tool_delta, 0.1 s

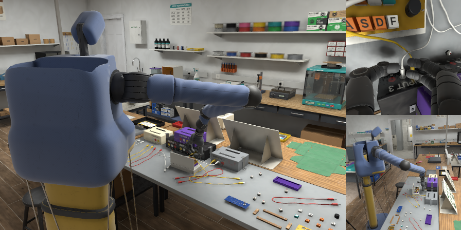R 133 843 1755, -19 95 25, -63 -31 71, 14, tips 0 -19 159, 15 18 160, -15 18 160. Base. Camera 890, 0 30 95, 100 1 0

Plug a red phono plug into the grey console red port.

R529508482523502499499t500500500i500500500m500500500
